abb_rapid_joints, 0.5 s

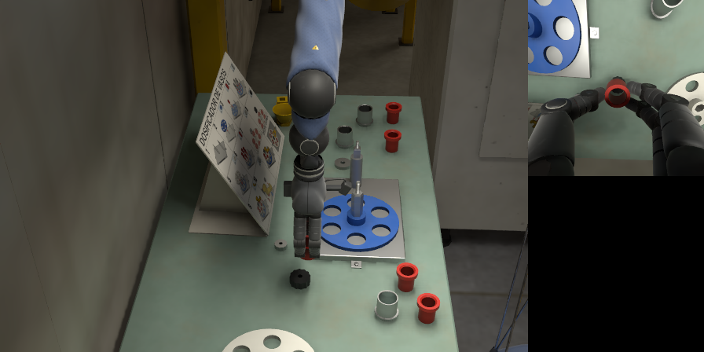R joints 96 10 -114 98 -67 2 93, 699 95 939, 1 1 -100, 9 100 1, 31, tips 0 -27 176, 15 26 177, -15 26 178. Torso joints 814. Base. Camera 763 1291 2009, 2 -80 -60, -100 0 -3
MoveAbsJ [96.2,9.6,-113.5,98.4,-66.7,2.3,93.1], vmax, fine, tool0;
g_MoveTo 30.6;
Set_thumb [0.0,-27.1,175.6];
Set_index [15.2,26.3,177.4];
Set_middle [-15.2,25.7,177.6];
Set_torso [813.9];
Set_base [0.0,0.0,0.0];

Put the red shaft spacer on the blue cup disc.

MoveAbsJ [100.4,20.1,-113.0,114.4,-68.2,0.9,95.8], vmax, fine, tool0;
g_MoveTo 16.1;
Set_thumb [0.0,-3.6,166.6];
Set_index [15.2,7.7,171.5];
Set_middle [-15.2,6.9,170.8];
Set_torso [815.6];
